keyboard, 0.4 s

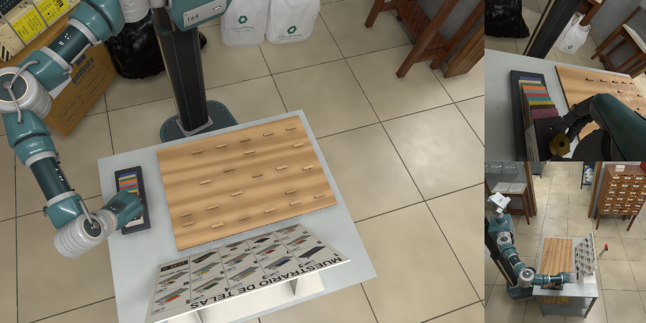R -279 863 248, -1 100 0, 42 1 91, 24, tips 14 26 125, 23 67 126, 5 63 126, -10 43 55, -22 42 51. Base. Camera 946, 3 90 43, 100 -3 0

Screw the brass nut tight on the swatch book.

> w1 i1 q48 z12 thumb 1 -4 0 index 0 4 0 middle 1 10 0 ring 0 -2 5 little 1 -2 5
